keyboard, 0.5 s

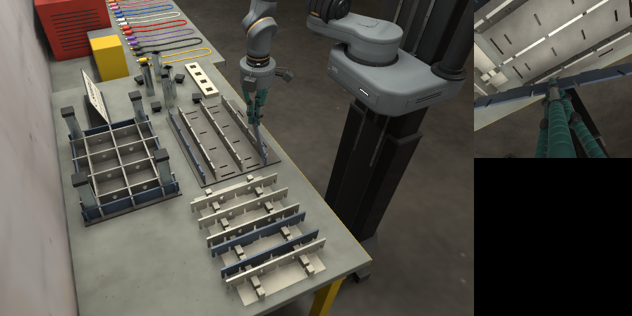R 57 672 867, 0 100 0, -62 0 78, 11. Base. Camera 783, 0 70 72, 100 0 0

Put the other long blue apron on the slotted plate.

> a3 f40 w81 k1 q15 x11
